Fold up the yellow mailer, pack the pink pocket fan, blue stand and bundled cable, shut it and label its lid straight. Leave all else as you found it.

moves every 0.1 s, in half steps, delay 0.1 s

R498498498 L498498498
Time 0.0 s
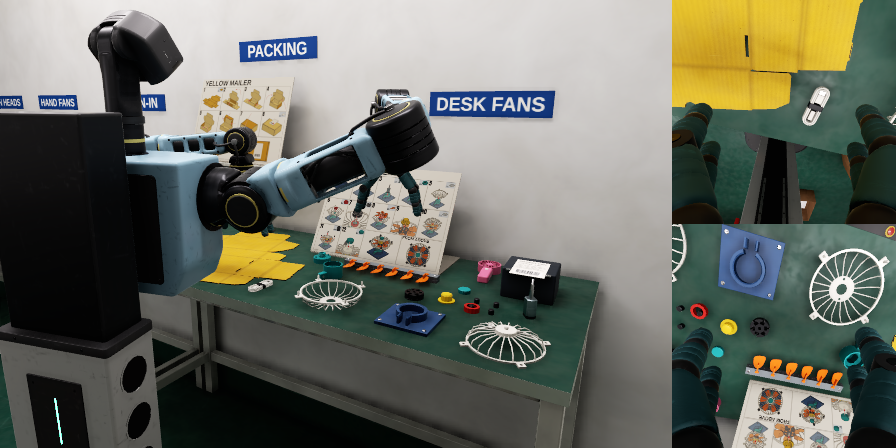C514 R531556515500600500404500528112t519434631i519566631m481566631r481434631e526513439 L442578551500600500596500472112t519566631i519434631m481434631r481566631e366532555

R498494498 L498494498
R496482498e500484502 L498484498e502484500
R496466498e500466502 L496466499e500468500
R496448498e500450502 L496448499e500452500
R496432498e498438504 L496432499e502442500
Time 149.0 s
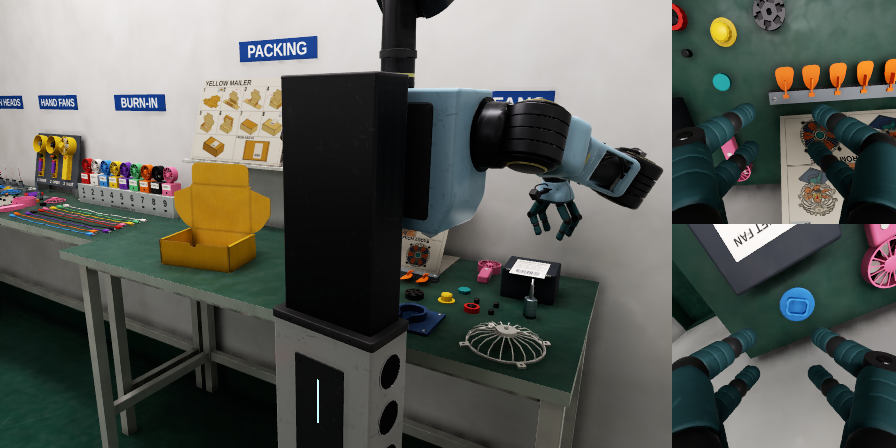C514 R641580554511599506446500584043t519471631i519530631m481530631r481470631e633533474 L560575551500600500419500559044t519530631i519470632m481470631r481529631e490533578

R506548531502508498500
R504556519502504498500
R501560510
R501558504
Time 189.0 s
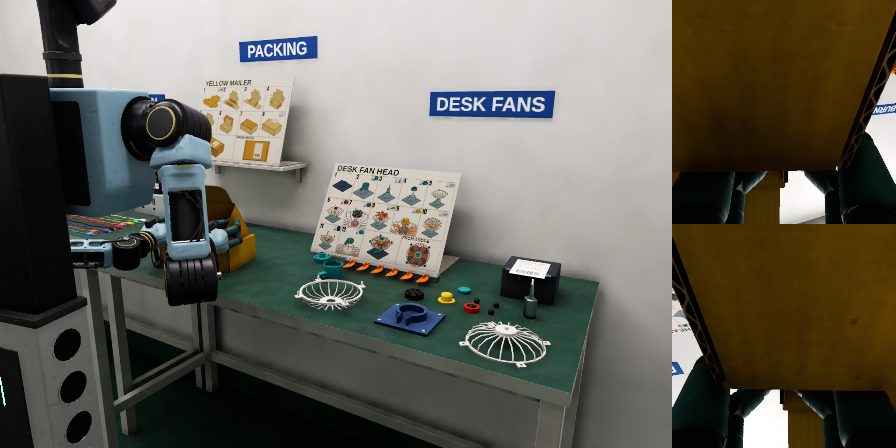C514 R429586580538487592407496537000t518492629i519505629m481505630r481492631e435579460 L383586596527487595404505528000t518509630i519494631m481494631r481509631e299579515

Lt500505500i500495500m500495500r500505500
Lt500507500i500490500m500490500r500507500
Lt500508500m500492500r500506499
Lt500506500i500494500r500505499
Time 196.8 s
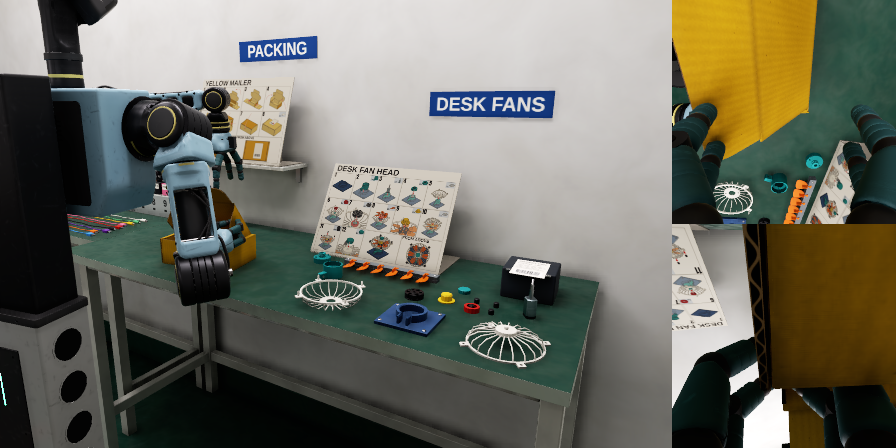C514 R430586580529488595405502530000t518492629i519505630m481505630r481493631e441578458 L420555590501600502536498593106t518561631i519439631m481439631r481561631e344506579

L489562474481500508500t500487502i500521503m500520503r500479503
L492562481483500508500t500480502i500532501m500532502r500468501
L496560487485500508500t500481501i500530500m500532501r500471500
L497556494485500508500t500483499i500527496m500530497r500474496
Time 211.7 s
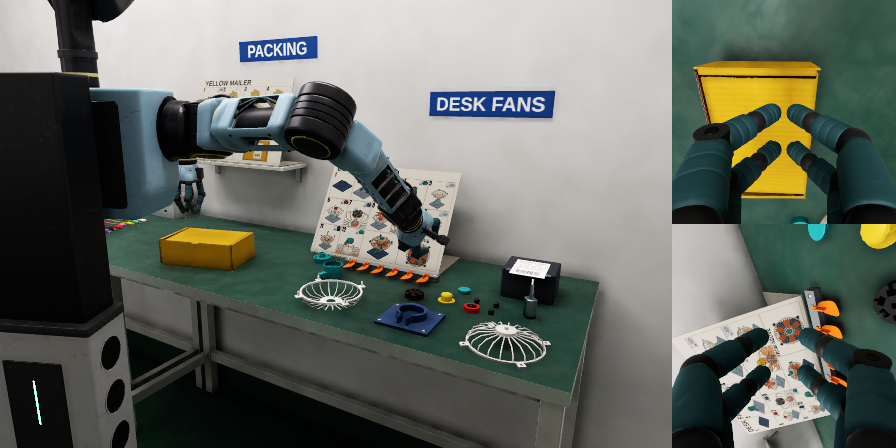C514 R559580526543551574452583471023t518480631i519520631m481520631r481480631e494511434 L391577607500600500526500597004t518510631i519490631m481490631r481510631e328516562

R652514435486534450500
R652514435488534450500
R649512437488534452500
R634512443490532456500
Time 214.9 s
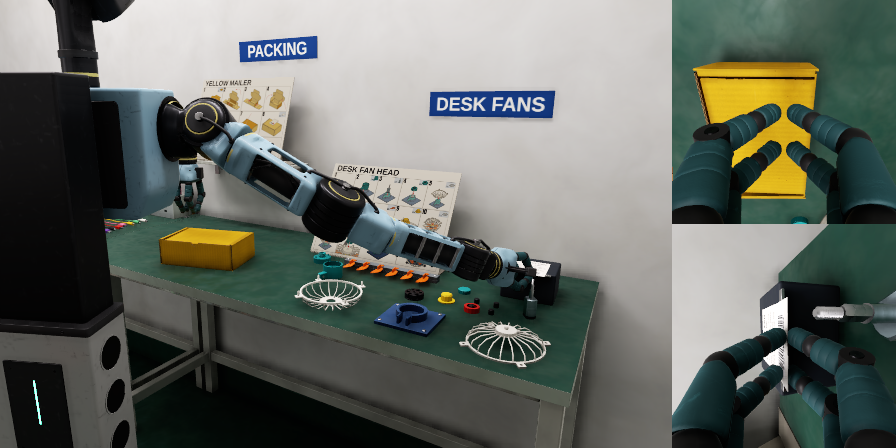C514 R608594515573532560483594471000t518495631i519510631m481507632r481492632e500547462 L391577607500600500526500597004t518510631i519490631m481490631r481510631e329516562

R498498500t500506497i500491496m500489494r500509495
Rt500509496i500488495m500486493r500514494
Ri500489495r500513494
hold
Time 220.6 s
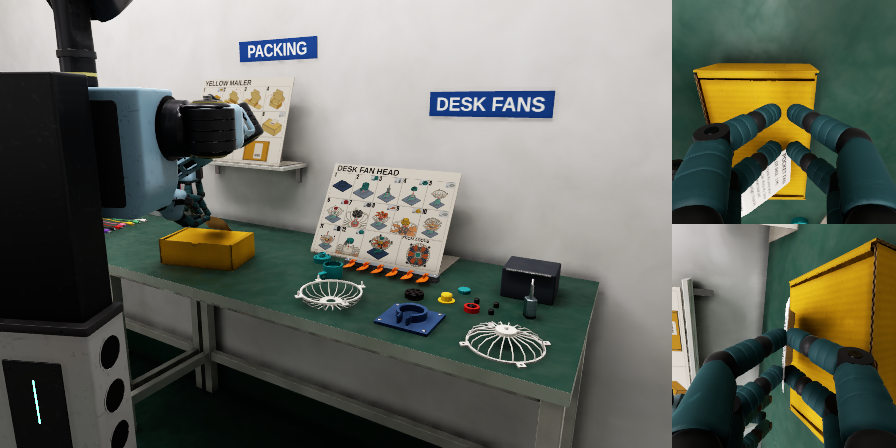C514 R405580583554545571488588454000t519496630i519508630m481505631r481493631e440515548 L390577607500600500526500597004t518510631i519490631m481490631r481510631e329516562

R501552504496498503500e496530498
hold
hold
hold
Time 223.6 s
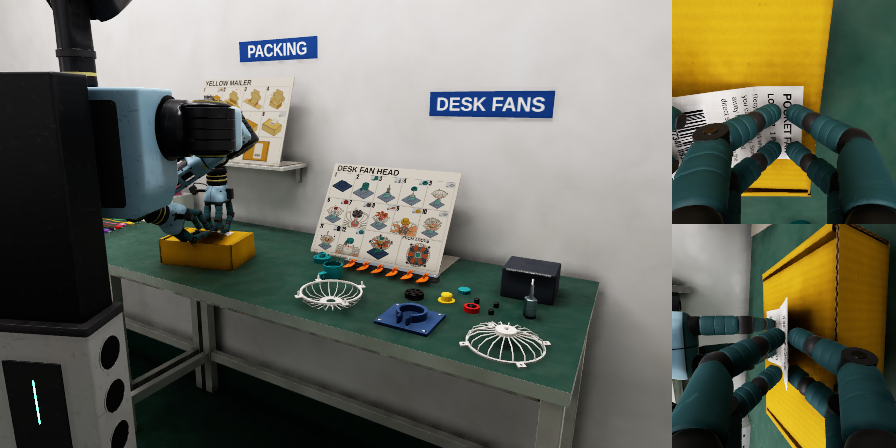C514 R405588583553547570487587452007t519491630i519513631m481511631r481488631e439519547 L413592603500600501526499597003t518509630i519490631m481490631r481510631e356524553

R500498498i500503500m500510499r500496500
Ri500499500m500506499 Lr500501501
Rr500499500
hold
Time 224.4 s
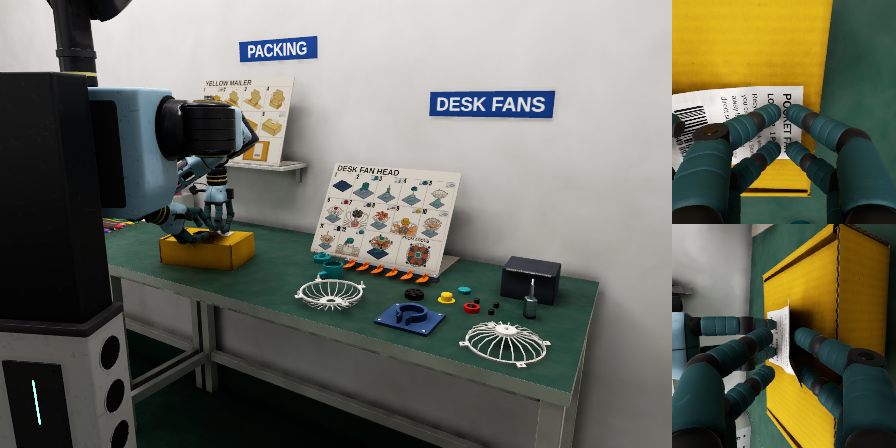C514 R405587583553547570487587452016t519484631i519516631m481520631r481484631e439519548 L413592603500600501526499597003t519509631i519490631m481490631r481509631e356524553

Rm500497500 Lt500504502
R500496500m500497500 Lr500502502
Rm500497500 Lt500505502
Lr500503502
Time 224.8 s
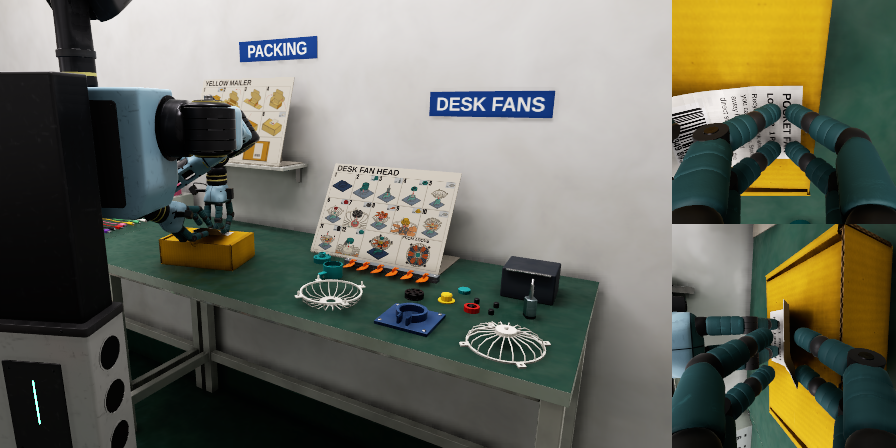C514 R405586583553547570487587452016t519484631i519516631m481517631r481484631e440519548 L413591603500600501526499597003t519509631i519490631m481490631r481509631e356524553

Li500500499r500503501
hold
Lt500506501
Lr500504501
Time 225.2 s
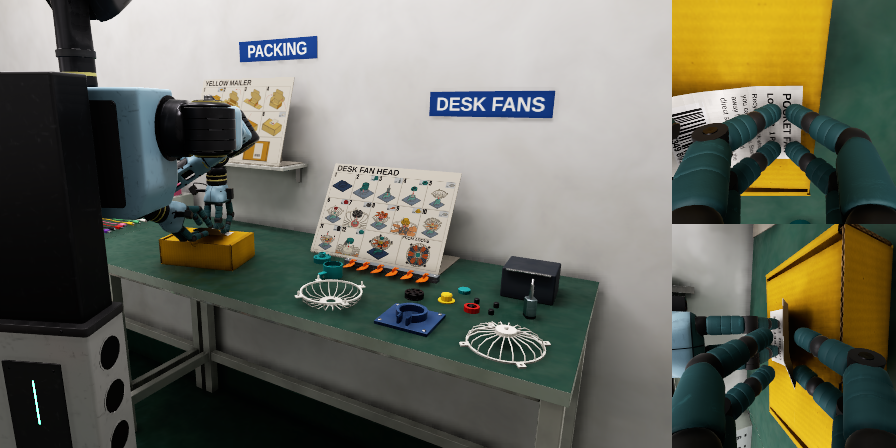C514 R405586583553547570487587452016t519484631i519516631m481516631r481484631e440519548 L413592603500600501526499597003t519509631i519490631m481490631r481509631e356524553

Lt500506502i500500501r500504502
hold
Lt500504501i500501500m500501499r500502501
R500502500 Lt500498499i500505497m500507497r500495498
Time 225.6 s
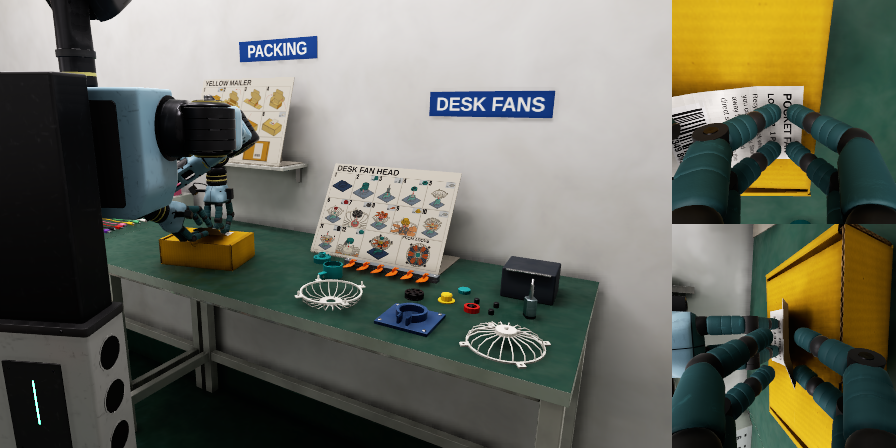C514 R405586583553547570487587452016t519484631i519516631m481516631r481484631e440519548 L413592603500600501526499597003t519510631i519490631m481490631r481510631e356524553

Lt500495498i500508496m500509496r500492496
Li500508497m500509497r500491497
Lt500494498i500508496m500509496r500490496
R500498498 Li500508496m500509496r500490496
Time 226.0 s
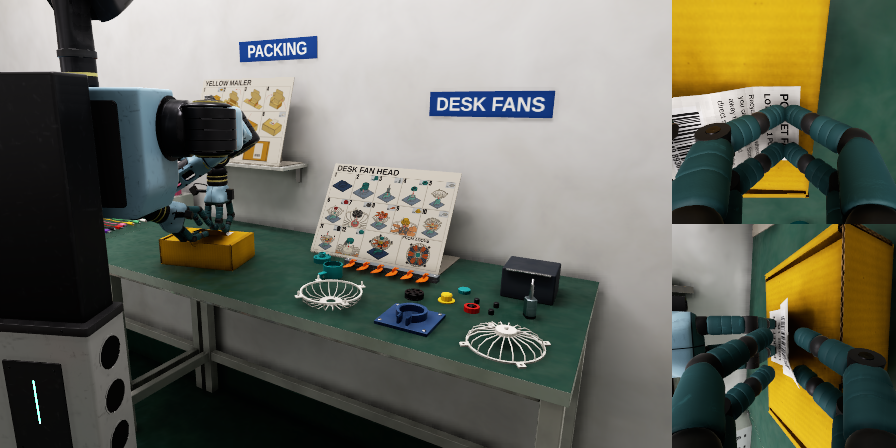C514 R405587583553548570487586452016t519484631i519516631m481515631r481484631e440519548 L413592603500600501526499597000t519507629i519494629m481494629r481506629e356524553

R499498494t500498499i500502500m500503499r500498500 Li500507497r500491497
R496498485 Lt500497499i500506497m500507497r500492497
R493498477t500498500m500503500 Li500505498m500506498r500493498
R492496471 Lt500498500i500504498m500505498r500494498
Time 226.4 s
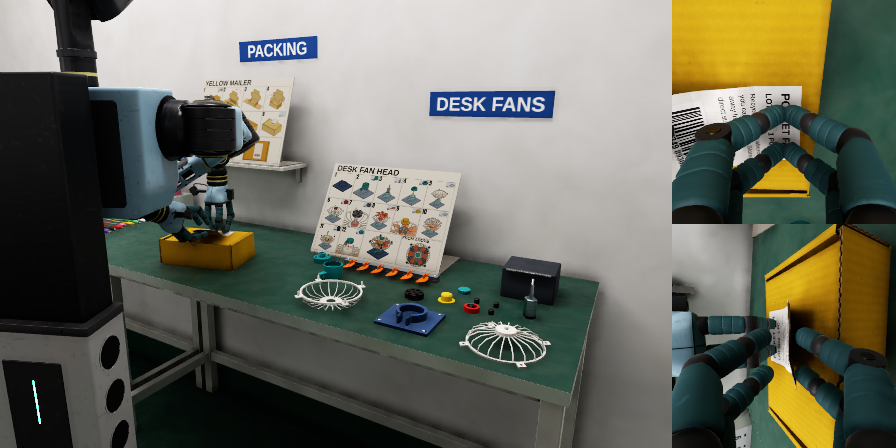C514 R405586581553547570487587452019t519482631i519517631m481518630r481482631e439519548 L413592603500600501526499597000t519506629i519494629m481494629r481506629e356524553

R492496469 Lr500495498
R492496469 Li500503499m500504498
R492498469 Lt500499500r500496499
R492498469m500499500e482494500 Li500502499m500503499
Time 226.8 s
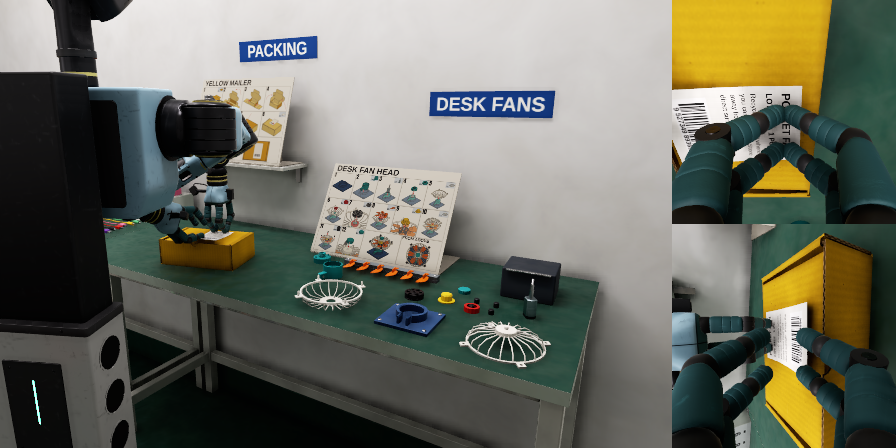C514 R403586576553547570486587452020t519481631i519518631m481519631r481482631e438520547 L413592603500600501526499597000t519507629i519494629m481494629r481506629e356524553

R493498473 Li500502499r500497499
R494498483 Lt500500501m500502499
Lr500498499
Li500502500r500498500
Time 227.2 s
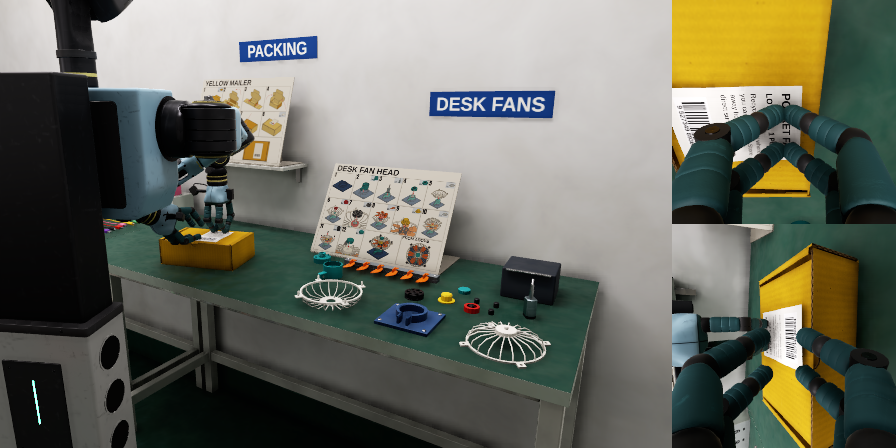C514 R403586573553547570487587452020t519481631i519518631m481518631r481482631e436519547 L413592603500600501526499597000t519507629i519493629m481494629r481507629e356524553

hold
Li500501500m500502500
Lt500501501m500501500r500499500
R506498489500498502500t500506500i500495500m500496500r500505500 Li500499500m500500501r500500501
R518494470495492507500e518472502 Lt500502501m500499501r500501501
R543490461490484515500t500506500m500496500r500505500e554448505 Li500499501
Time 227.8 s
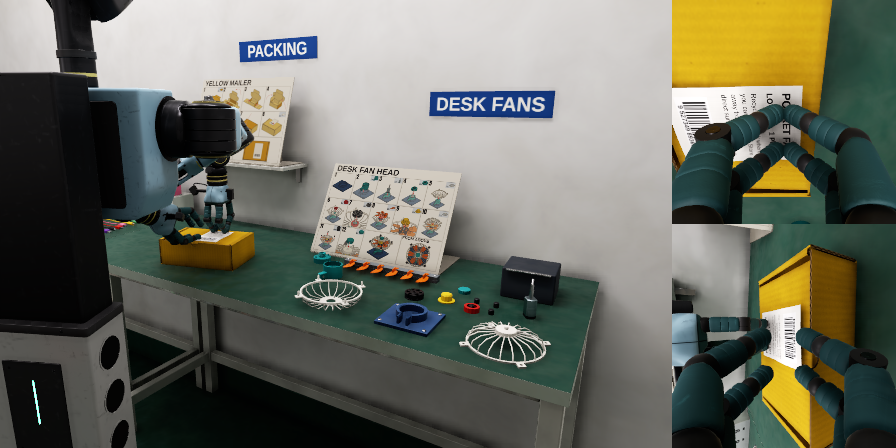C514 R403585572552548571486586451013t519485631i519515631m481516631r481485631e437518548 L413592603500600501526499597000t519507630i519492630m481493630r481507630e356524553

R574488461483476522500t500506500i500495500m500496500r500505500e601428497 Li500499501r500502501
R599490468478470527500t500506500i500495500m500496500r500505500e653426484 Lm500498501e502502498
R612490476476468531500t500506500m500496500r500505500e685426459 Lt500502501
R609492496472470533500t500506500i500495500m500496500r500505500e699430431
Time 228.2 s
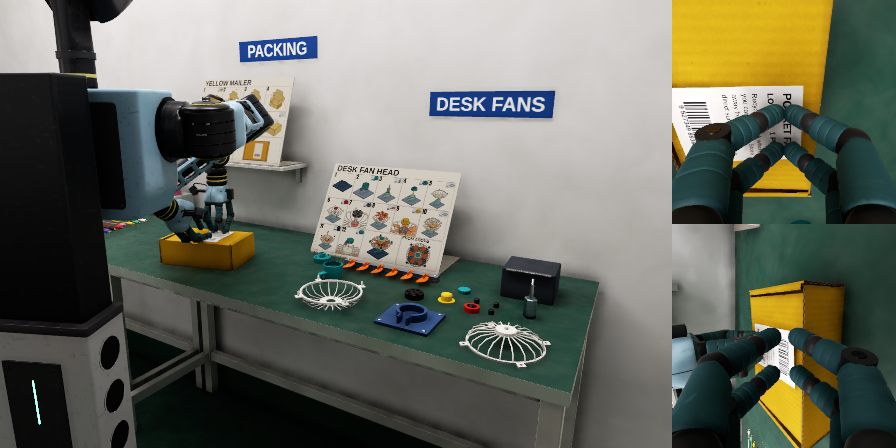C514 R416584567534561572484579441002t519492631i519510631m481511631r481490631e456507546 L413592603500600501526499597000t519507630i519493630m481493630r481507630e356524554

R593498530466476530500i500495500m500496500r500505500e693454410 Li500498501
R571508560464484526500i500495500m500496500r500504500e663492408
R549518575467492518500m500496500r500503500e612526430 Lr500502501
R531532569476496511500t500503498m500498499r500502499e559536461 L496510498
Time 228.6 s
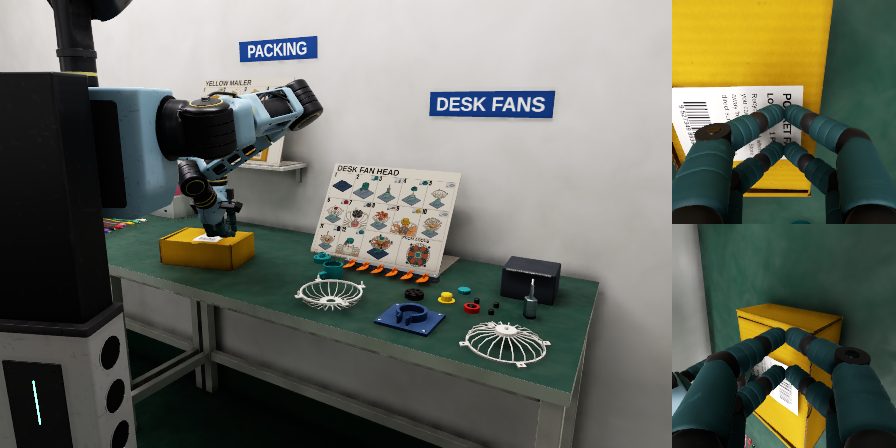C514 R428585573517577562480564426000t519494632i519508632m481508631r481494632e483503534 L413592603500600501526499597000t519507630i519493630m481493630r481507630e356524553

R518548549t500504498i500494497m500496498r500505498 L494508497
R507548527 L491506489
R501534510t500505498i500493497m500495498r500506498 L484506470500498500500
L478506451
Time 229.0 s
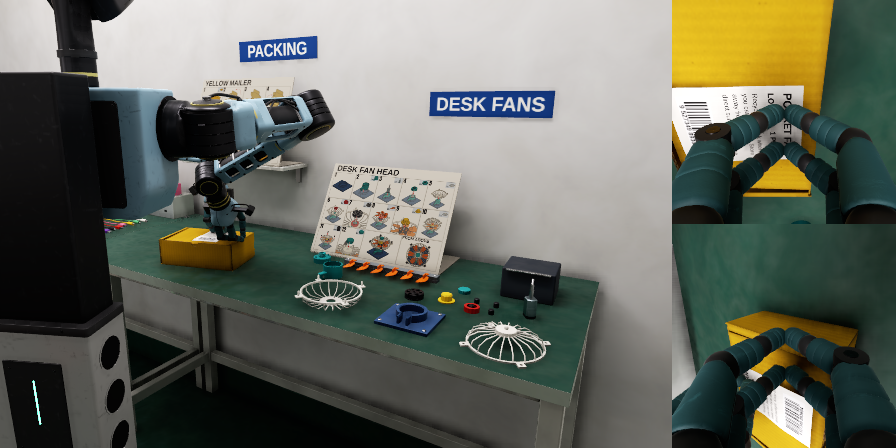C514 R431592580515581557479559422000t519495632i519507632m481507631r481495631e485508533 L413592602500600501526499597001t519509630i519492631m481493631r481509630e353523555

L472508434m500498500
Rt500504498i500494497m500497499r500506497 L469508429
Rt500503498r500506497 L469508427
Ri500495497 L475508430e450496514
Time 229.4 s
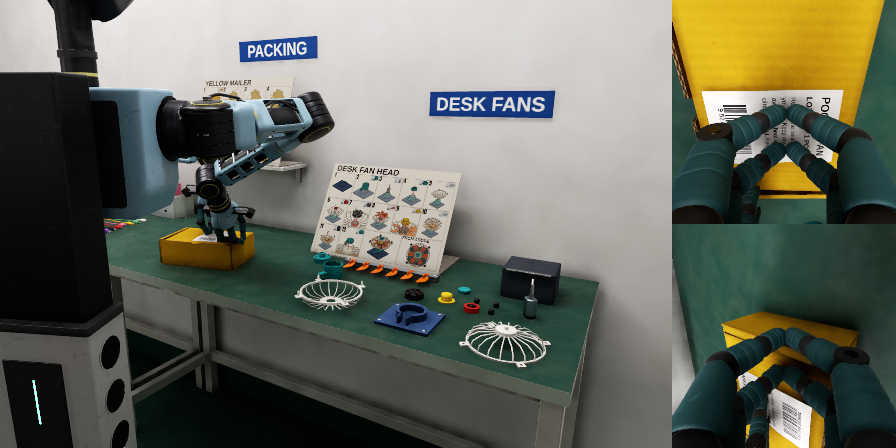C514 R430593579515581557479559422000t519495631i519507631m481506630r481494632e485508533 L409592593500600502525498597000t519509631i519494630m481493630r481510631e341523559

Rm500498499r500506497 L486510434i500497501m500498501
Rr500505497 L502508456i500499500m500500501r500498500
L513506490t500499500i500501500m500501500
Rm500499499 L521504523i500501499m500503499r500497499
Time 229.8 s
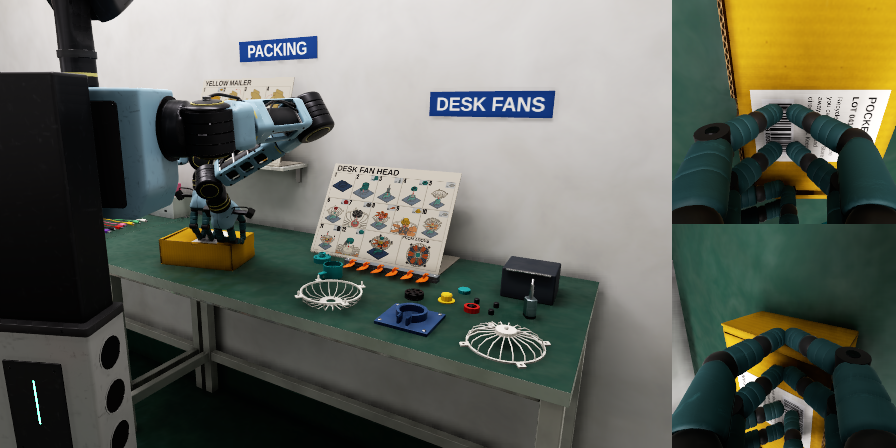C514 R430593580515581557480559422000t519495631i519507631m481506630r481493631e485508533 L409592586500600501525498597001t519509630i519491631m481491631r481509630e338522560

Rt500503499r500505498 L522504545m500501500r500499500
L522504561
Rt500502499 L520504567t500502501
Ri500496498 L517504569i500500501r500502501
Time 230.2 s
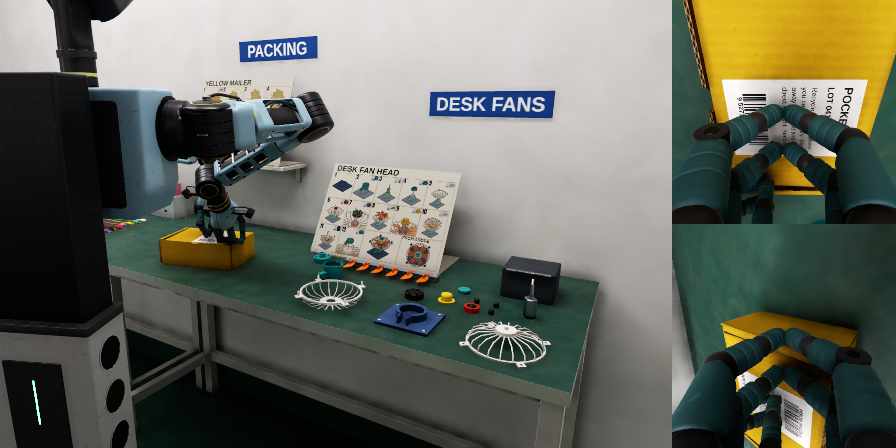C514 R430593579515581557479559422000t519495631i519507631m481506629r481494631e485508533 L412592594500600500525500597000t519507630i519492630m481492631r481507630e346523558

L515504569m500499500
L511504554t500503501
Rr500504498 L506506535
Li500501500
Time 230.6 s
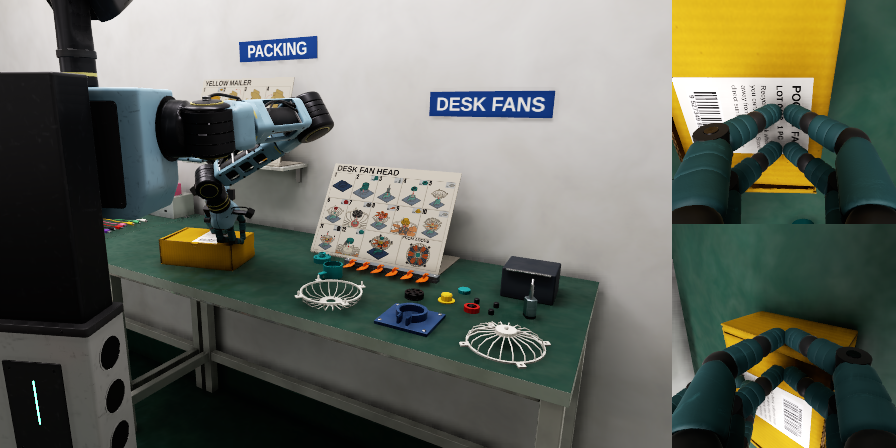C514 R430593579515581557479559422000t519495631i519507631m481506629r481494631e485508533 L415592602500600500525501597001t519507630i519490631m481491631r481507630e359524552

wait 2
Rm500499499
hold
R500494500 L498502504
R500480500 L498490504
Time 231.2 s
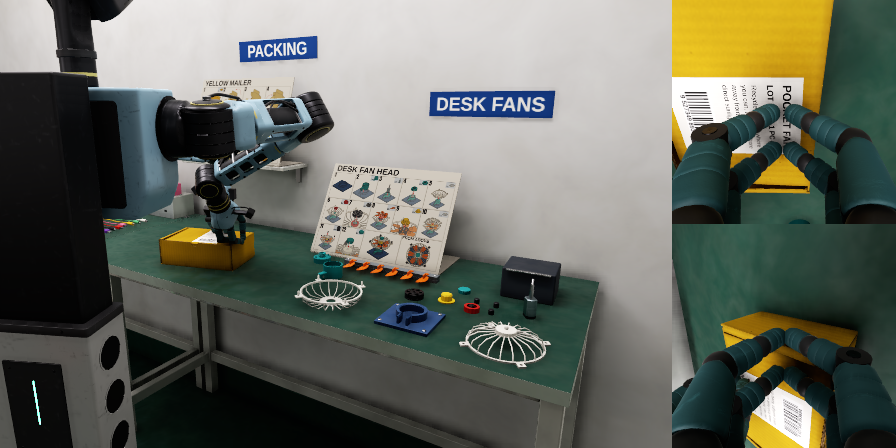C514 R430593579515581557479559422000t519495631i519507631m481506629r481494631e485508533 L415592603500600500525500597003t519508630i519489631m481491631r481507630e360524551

R500466500m500499500 L498480502
R498456500t500502499 L496468499
R507450493498500500500t500499499i500499499m500501500r500501499 L489452494t500502500i500499500m500498500r500503500
R528446485494500501500t500489500i500509500m500509501r500491501 L471434490t500509501i500491501m500492501r500509501
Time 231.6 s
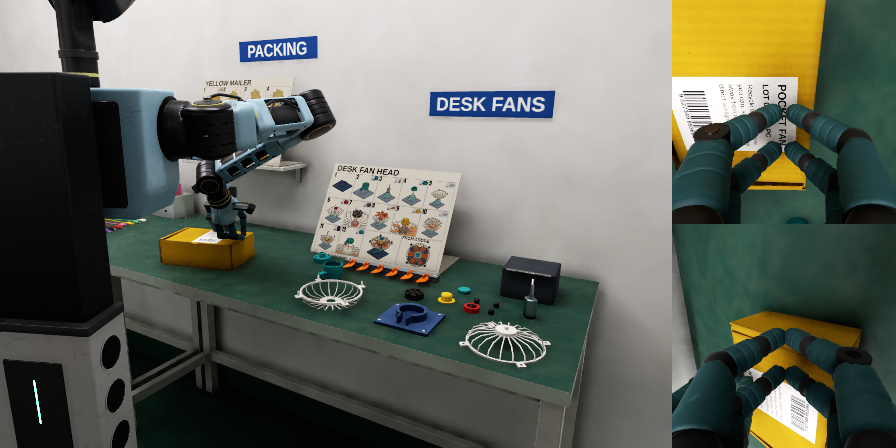C514 R431588580515581557479559422000t519494631i519507631m481508630r481494630e487505531 L415589604500600500525500597002t519509631i519491631m481491631r481508631e358522553

R553442479488500502500t500479500i500520500m500519501r500480501 L443428491t500516501i500484501m500484501r500517501e409460547
R574434473483500504500t500477501i500522501m500520501r500477501 L408432496t500517500i500483500m500483500r500517500e375456548
R579432470481500506500t500485500 L379442500
R574436471483500504500i500508500r500491500e565496400 L359452502i500493499
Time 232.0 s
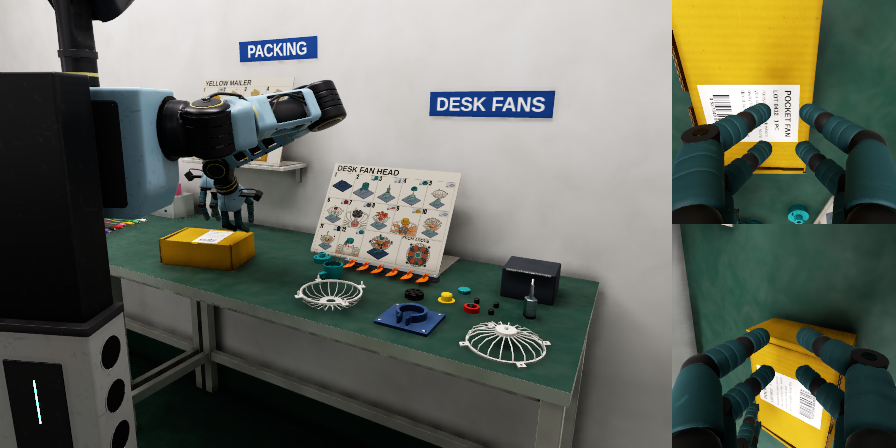C514 R439579577514584552479554418034t519474631i519525631m481524631r481477632e497500519 L407579603500600501525499597032t519525631i519477632m481476631r481523631e340516560

R556450475487500504500m500503500e549512420 L352458503r500503500
L350460505
R515486492t500501500i500499500 L358464504
L370468503
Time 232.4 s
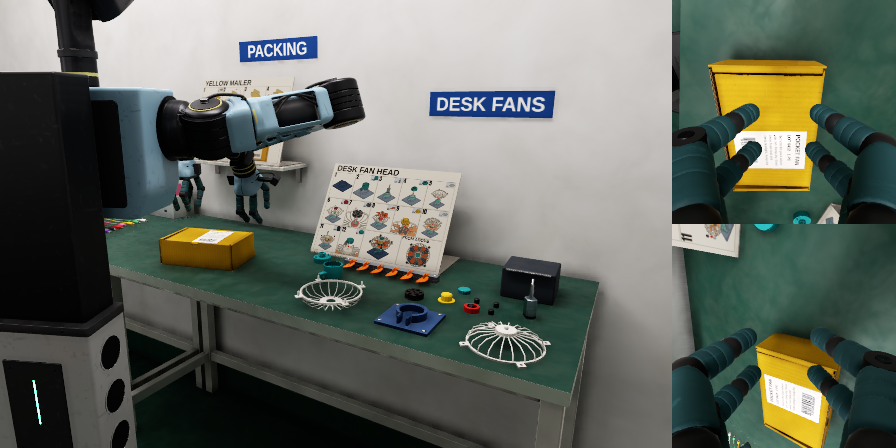C514 R448572573511588546477548415043t519470631i519529631m481529631r481471632e503501509 L385572604501600501525499597040t519528631i519472631m481472631r481528631e317512561

L401476503
Rt500501500m500499500r500501500 L437484502
hold
hold
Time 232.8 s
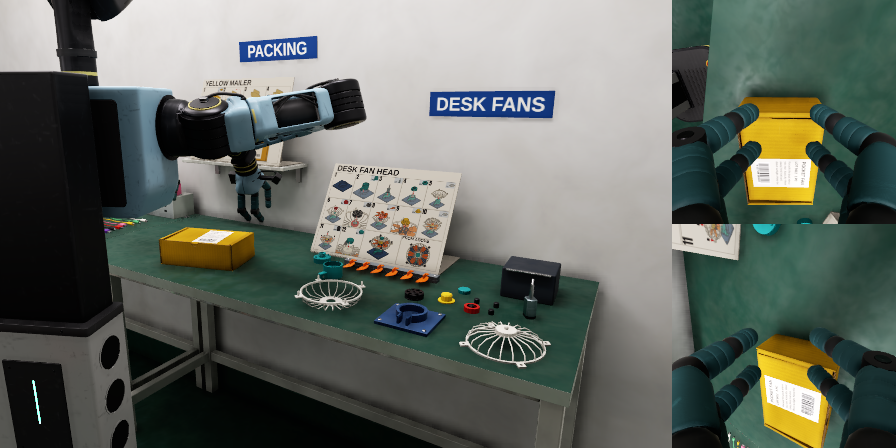C514 R448571573511588546477547415041t519472631i519528631m481529631r481471632e504501508 L370568604501600501525499597040t519528631i519472631m481472631r481528631e307511559

hold
L498500498
hold
hold
